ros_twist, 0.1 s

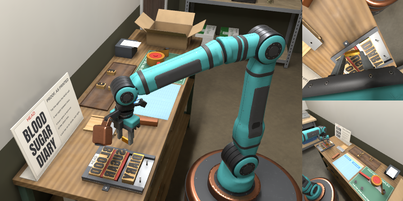R 607 88 99, 0 -1 -100, -70 72 -1, 44. Camera 662 1046 942, -13 -81 -57, -99 14 2

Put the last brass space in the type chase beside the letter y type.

twist: {linear: {x: 0.017, y: 0.282, z: -0.007}, angular: {x: 0.00, y: 0.01, z: 0.68}}
gripper: {position: 0.033}
